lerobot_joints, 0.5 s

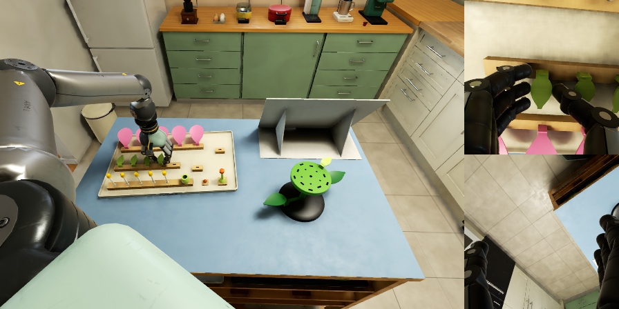R joints -11 146 20 103 -73 52 37, 463 -375 482, 0 0 -100, 0 100 0, 126, tips 0 -75 145, 23 74 147, 0 74 147, -23 74 147. L joints 92 71 -124 73 -60 10 41, 455 605 48, -1 0 -100, -60 80 0, 24, tips 0 21 145, 23 -20 146, 0 -21 146, -23 -20 146. Torso joints 852. Base. Head 34 48. Camera 120 45 717, 56 37 -74, 55 -83 0
{"right_j1.pos": -11.5, "right_j2.pos": 145.9, "right_j3.pos": 19.6, "right_j4.pos": 102.6, "right_j5.pos": -72.8, "right_j6.pos": 52.3, "right_j7.pos": 37.3, "right_grip.pos": 100, "right_thumb_x.pos": 0.0, "right_thumb_y.pos": -75.3, "right_thumb_z.pos": 145.1, "right_index_x.pos": 23.0, "right_index_y.pos": 73.6, "right_index_z.pos": 146.7, "right_middle_x.pos": 0.0, "right_middle_y.pos": 73.6, "right_middle_z.pos": 146.7, "right_ring_x.pos": -23.0, "right_ring_y.pos": 73.6, "right_ring_z.pos": 146.7, "left_j1.pos": 92.1, "left_j2.pos": 71.1, "left_j3.pos": -123.8, "left_j4.pos": 73.1, "left_j5.pos": -59.8, "left_j6.pos": 9.5, "left_j7.pos": 41.2, "left_grip.pos": 19, "left_thumb_x.pos": 0.0, "left_thumb_y.pos": 21.5, "left_thumb_z.pos": 144.9, "left_index_x.pos": 23.0, "left_index_y.pos": -20.0, "left_index_z.pos": 146.3, "left_middle_x.pos": 0.0, "left_middle_y.pos": -20.5, "left_middle_z.pos": 146.5, "left_ring_x.pos": -23.0, "left_ring_y.pos": -20.0, "left_ring_z.pos": 146.1, "t1.pos": 851.9, "forward.pos": 0.0, "left.pos": 0.0, "turn_left.pos": 0.0, "pan.pos": 33.5, "tilt.pos": 47.8}

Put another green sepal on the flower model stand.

{"right_j1.pos": -11.4, "right_j2.pos": 145.9, "right_j3.pos": 19.6, "right_j4.pos": 102.6, "right_j5.pos": -72.8, "right_j6.pos": 52.3, "right_j7.pos": 37.3, "right_grip.pos": 100, "right_thumb_x.pos": 0.0, "right_thumb_y.pos": -75.3, "right_thumb_z.pos": 145.1, "right_index_x.pos": 23.0, "right_index_y.pos": 73.6, "right_index_z.pos": 146.8, "right_middle_x.pos": 0.0, "right_middle_y.pos": 73.6, "right_middle_z.pos": 146.8, "right_ring_x.pos": -23.0, "right_ring_y.pos": 73.6, "right_ring_z.pos": 146.8, "left_j1.pos": 93.0, "left_j2.pos": 71.6, "left_j3.pos": -123.5, "left_j4.pos": 73.7, "left_j5.pos": -60.9, "left_j6.pos": 9.2, "left_j7.pos": 41.0, "left_grip.pos": 6, "left_thumb_x.pos": 0.0, "left_thumb_y.pos": 15.6, "left_thumb_z.pos": 143.6, "left_index_x.pos": 23.0, "left_index_y.pos": -17.5, "left_index_z.pos": 146.3, "left_middle_x.pos": 0.0, "left_middle_y.pos": -16.8, "left_middle_z.pos": 145.9, "left_ring_x.pos": -23.0, "left_ring_y.pos": -18.5, "left_ring_z.pos": 146.1, "t1.pos": 852.0, "forward.pos": 0.0, "left.pos": 0.0, "turn_left.pos": 0.0, "pan.pos": 33.6, "tilt.pos": 47.7}
